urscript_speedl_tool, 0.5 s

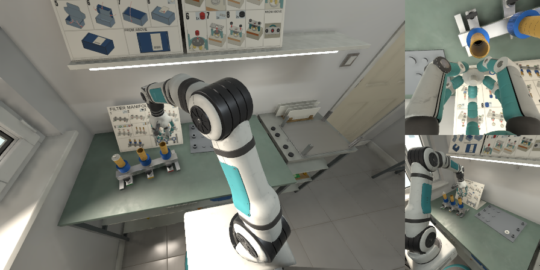R -202 589 517, 1 100 0, -64 1 77, 35, tips 0 -24 146, 25 -8 146, 16 21 147, -15 21 146, -23 -8 147. Base. Camera 817, 0 75 66, 100 0 0

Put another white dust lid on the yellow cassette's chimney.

speedl(in_tool([0.218, 0.019, -0.004, 0.00, 0.00, -0.35]), a=5)
rq_move(222)
set_thumb([0.000, 0.000, 0.000])
set_index([0.000, 0.000, 0.000])
set_middle([0.000, 0.000, 0.000])
set_ring([0.000, 0.000, 0.000])
set_little([0.000, 0.000, 0.000])
set_base([0.000, 0.000, 0.000])
